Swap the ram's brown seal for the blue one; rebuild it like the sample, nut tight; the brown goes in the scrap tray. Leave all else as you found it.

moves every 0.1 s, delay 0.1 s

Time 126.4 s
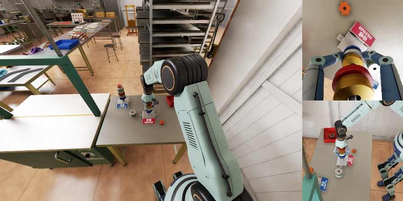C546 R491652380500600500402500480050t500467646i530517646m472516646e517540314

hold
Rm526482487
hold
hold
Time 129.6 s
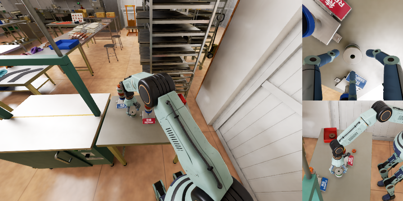C546 R457662380500600500402500480076t500454647i539523646m460523647e500557317

hold
R500505500t500505500i496497500m504498500
R500512500
R500522500t500505500i496497500m504497500
R500528500t500505500i496498500m505497500
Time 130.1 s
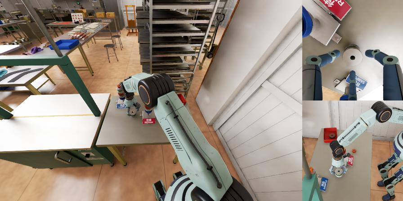C546 R457665380500600500402500480068t500458647i536521646m463521647e499559319

R500525500t500505500i496498500m505497500
R500516500t500505500i496498500m505498500
R500507500t500505500i496498500m505497500
Rt500501500i496498500m505497500
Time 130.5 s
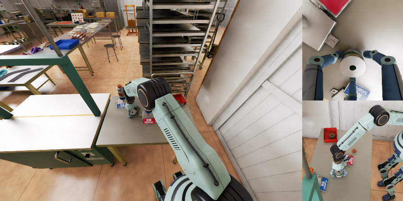C546 R457675380500600500402500480057t500464647i532519646m468518647e498564320

Rt500499500i496498500m501500500
Rt500506499i495497499m507496498
Rt500515496i485491495m517490494
Rt500523492i475485489m527485488
Rt500523491i473484487m528483486
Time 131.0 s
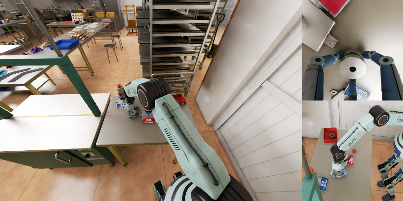C546 R457675380500600500402500480053t500466647i530518646m470517647e498564320

hold
R500494500500499500500m526483487
R500487500500498500500
R500475500500495500500
